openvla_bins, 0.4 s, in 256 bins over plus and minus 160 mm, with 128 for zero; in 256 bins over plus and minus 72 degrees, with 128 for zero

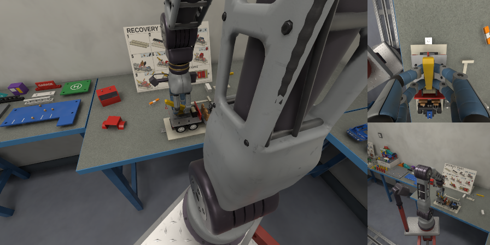R -14 -52 546, 0 68 73, -26 -71 66, 6, tips 18 -10 147, 18 12 147, -18 12 147, -18 -13 147. Base. Camera 1271, 0 -68 -73

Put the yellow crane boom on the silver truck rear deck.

128 133 133 128 128 128 0 128 128 128 128 128 128 128 128 128 128 128 128 128 128 128
